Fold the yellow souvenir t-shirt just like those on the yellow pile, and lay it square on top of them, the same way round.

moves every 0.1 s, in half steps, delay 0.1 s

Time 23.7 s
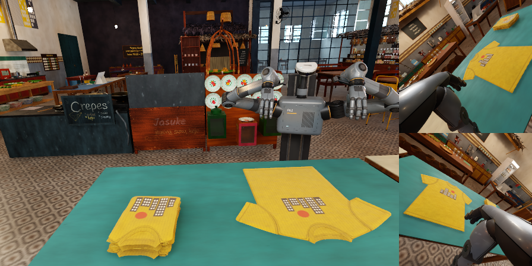C518 R589579550501600500466500406096t517487622i529606624m506607625r482607621e546574635 L680575518500600500533500594096t517513622i529394623m506393625r482393621e766572558

hold
E497511
E490536
E481568
E474593
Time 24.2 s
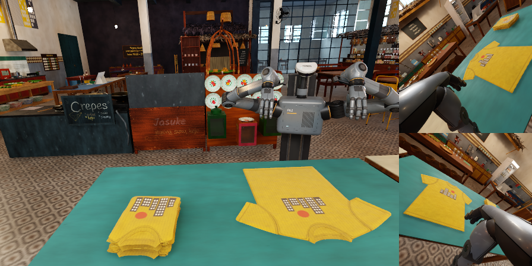C518 R589579550501600500466500406096t517487622i529606624m506607625r482607621e546574635 L680575518500600500533500594096t517513622i529394623m506393625r482393621e766572558

E472600
E477584
E485553
hold
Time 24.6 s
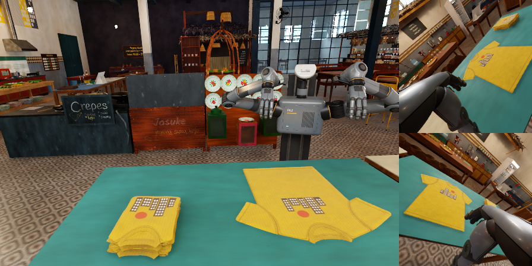C518 R589579550501600500466500406096t517487622i529606624m506607625r482607621e546574635 L680575518500600500533500594096t517513622i529394623m506393625r482393621e766572558

hold
hold
hold
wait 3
R500494500 L500494500
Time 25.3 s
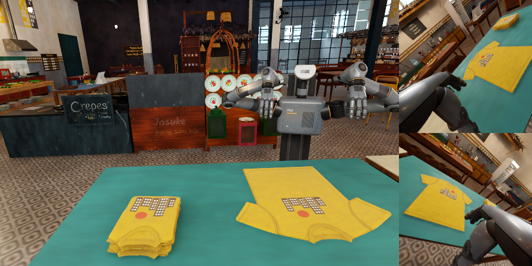C518 R589579550501600500466500406096t517487622i529606624m506607625r482607621e546574635 L680575518500600500533500594096t517513622i529394623m506393625r482393621e766572558

R500486500e500486500 L500486500e500486500
R500476500e499474503 L500476500e503474501
R501466502e499464503 L501466502e503464501
R501460502e500460500 L501460502e500460500
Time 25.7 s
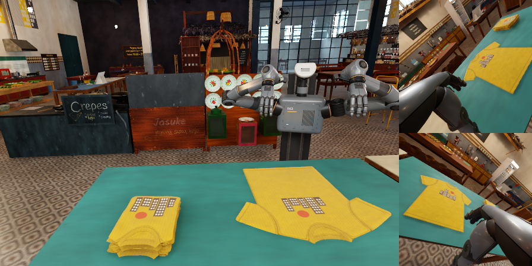C518 R589575550501600500466500406096t517487622i529606624m506607625r482607621e546571635 L680571518500600500533499594096t517513622i529394623m506393625r482393621e766569558

R500452500e501456497 L500452500e497456499
R500448500e502456495 L500448500e495456498
R500454500e501460496 L500454500e497460497
R500460500e500460500 L500460500e500460500
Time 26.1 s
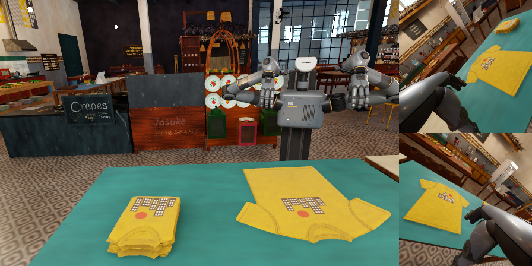C518 R589564550501600500466500406096t517487622i529606624m506607625r482607621e547562635 L680560518500600501533499595096t517513622i529394623m506393625r482393621e765560558

R500460500e500460500 L500460500e500460500
R500458500e500460500 L500458500e500460500
R500460500e500460500 L498460501e500460500
R500464500e499462503 L498462501e500460500
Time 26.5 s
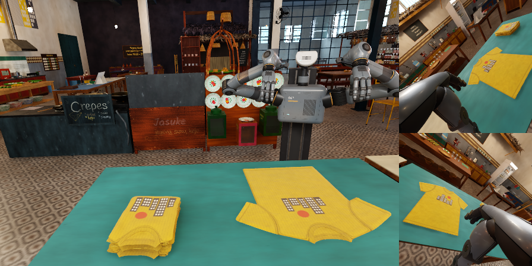C518 R589555550501600500466500406096t517487622i529606624m506607625r482607621e547553634 L680551518500600500533499594096t517513622i529394623m506393625r482393621e765551558

R498460501e500460500 L500460500e500460500
R498460501e501460502 L500460500e501460502
R500466500e500464500 L501466502e501466502
R500466500e500466500 L501466502e500468500
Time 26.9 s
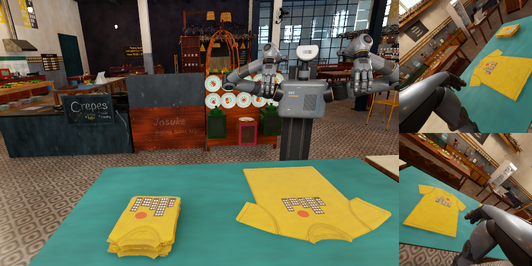C518 R589547550501600500466500406096t517487622i529606624m506607625r482607621e547545634 L680542518500600500533500594096t517513622i529394623m506393625r482393621e765542558

R500466500e500466500 L500468500e500466500
R500466500e500466500 L500466500e500466500
R501466502e500466500 L500466500e500466500
R501464502e500466500 L500464500e500464500
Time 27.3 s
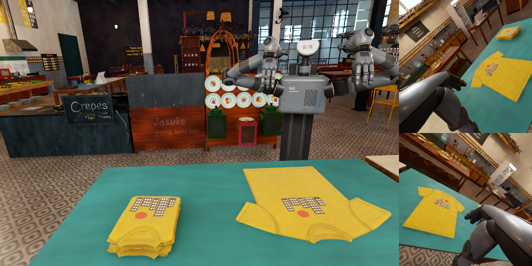C518 R589539550501600500466500406096t517487622i529606624m506607625r482607621e547537634 L680535518500600500533499594096t517513622i529394623m506393625r482393621e765535558

R500466500e500464500 L500464500e500464500
R500464500e500464500 L500464500e500464500
R500464500e500464500 L500466500e500464500
R500464500e500464500 L500464500e502464499
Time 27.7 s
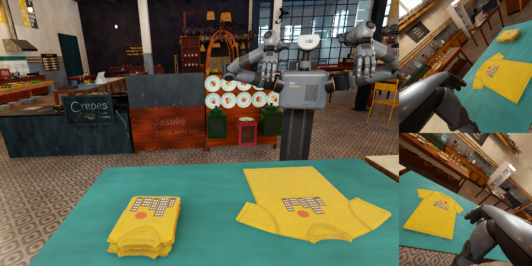C518 R589532550501600500466500406096t517487622i529606624m506607625r482607621e547529634 L680527518500600500533499594096t517513622i529394623m506393625r482393621e765527558

R500462500e500460500 L500460500e500460500
R500460500e500460500 L501458502e500460500
R500460500e500460500 L501460502e500462500
R501462502e500462500 L500464500e500462500
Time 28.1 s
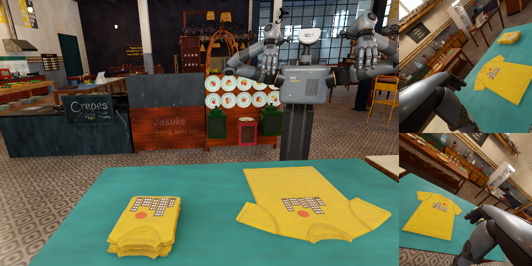C518 R589523550501600500466500406096t517487622i529606624m506607625r482607621e547521634 L680519518500600500533500594096t517513622i529394623m506393625r482393621e765518558

R500468500e499462503 L500468500e503462501
R500476500e498466505 L500476500e506466504
R500484500e499478504 L500486500e503478503
hold
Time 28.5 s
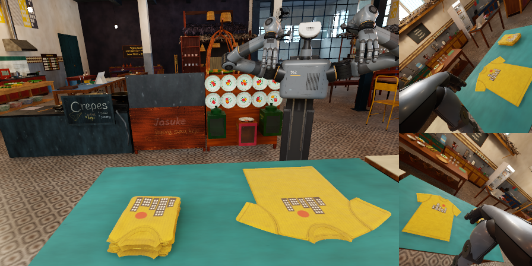C518 R589517550500600500466500406096t517487622i529606624m506607625r482607621e546513635 L680512518500600500533500594096t517513622i529394623m506393625r482393621e766510558

hold
hold
hold
hold
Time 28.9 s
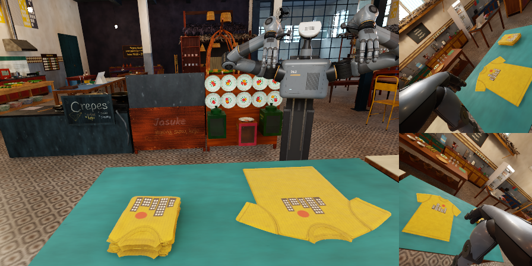C518 R589517549501600500466500406096t517487622i529606623m506607625r482607621e546512635 L680512518500600501533499594096t517513622i529394623m506393625r482393621e766510559

B500500499
B500500493
L500498500 B500500481
R499500503 B500500466
L496498501 B500500454
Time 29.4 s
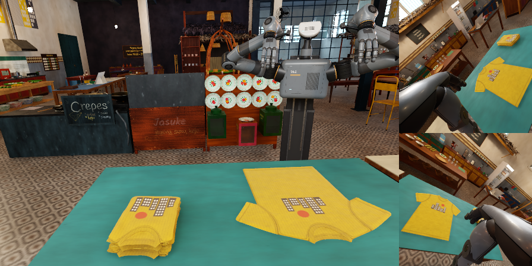C518 R587516551500600500464500407096t517487622i529606623m506607625r482607621e546512638 L678512518500600500535500594096t517513622i529394623m506393625r482393621e764510557

L493498503 B500500444
R495500503 B500500436
B500500430
R501498502 B500500426
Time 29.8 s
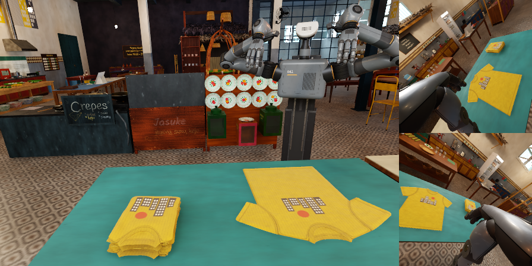C518 R572517567501600500449500414096t517487622i529606623m506607625r482607621e546512659 L656512519500600500549499587096t517513622i529394623m506393625r482393621e747510543

B500500424
B500500424
B500500426
B500500430
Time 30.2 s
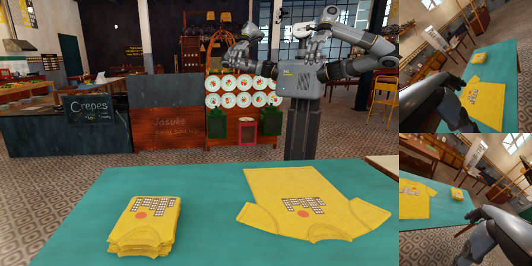C518 R556516593501600500431500428096t517487622i529606623m506607625r482607621e551512688 L627512527500600500568499574096t517513622i529394623m506393625r482393621e721510530

B500500437
B500500447
B500500457
R502500497 B500500469
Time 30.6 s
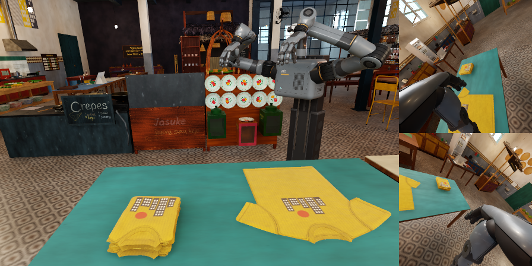C518 R547516617501600500418500442096t517487622i529606623m506607625r482607621e561512712 L604512539501600500581499559096t517513622i529394623m506393625r482393621e697510523

L502500497 B500500481
hold
R502498497 L505500496 B505500500
L504500498 B513500501
